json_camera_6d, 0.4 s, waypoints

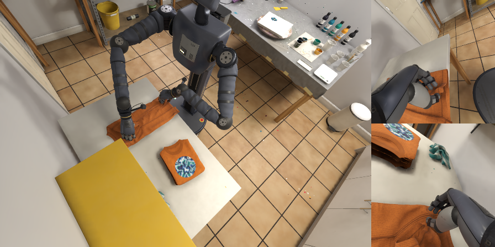R -322 68 1027, -13 45 88, 20 89 -42, 15, tips 15 31 124, 21 61 126, 4 62 125, -12 62 122, -28 65 109. L -137 -167 1190, -13 44 89, 93 36 -4, 16, tips 15 -32 124, 21 -63 125, 4 -62 125, -12 -61 122, -28 -63 109. Base. Camera 1040, 13 -44 -89
{"right": {"position": [-0.322, 0.068, 1.027], "rotation": [0.970, -0.124, 0.209, 0.204, 0.885, -0.419], "gripper": 0.015, "thumb": [0.015, 0.031, 0.124], "index": [0.021, 0.061, 0.126], "middle": [0.004, 0.062, 0.125], "ring": [-0.012, 0.062, 0.122], "little": [-0.028, 0.065, 0.109]}, "left": {"position": [-0.137, -0.167, 1.190], "rotation": [0.335, -0.822, 0.461, 0.933, 0.358, -0.040], "gripper": 0.016, "thumb": [0.015, -0.032, 0.124], "index": [0.021, -0.063, 0.125], "middle": [0.004, -0.062, 0.125], "ring": [-0.012, -0.061, 0.122], "little": [-0.028, -0.063, 0.109]}, "base": [0.000, 0.000, 0.000]}

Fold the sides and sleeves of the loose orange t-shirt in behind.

{"right": {"position": [-0.336, 0.050, 0.997], "rotation": [0.990, 0.011, 0.138, 0.051, 0.896, -0.441], "gripper": 0.004, "thumb": [0.015, 0.033, 0.124], "index": [0.021, 0.058, 0.125], "middle": [0.004, 0.059, 0.125], "ring": [-0.012, 0.060, 0.121], "little": [-0.028, 0.062, 0.110]}, "left": {"position": [-0.126, -0.158, 1.145], "rotation": [0.211, -0.861, 0.462, 0.968, 0.250, 0.023], "gripper": 0.009, "thumb": [0.016, -0.038, 0.123], "index": [0.021, -0.060, 0.125], "middle": [0.004, -0.060, 0.125], "ring": [-0.012, -0.058, 0.122], "little": [-0.027, -0.060, 0.109]}, "base": [0.000, 0.000, 0.000]}
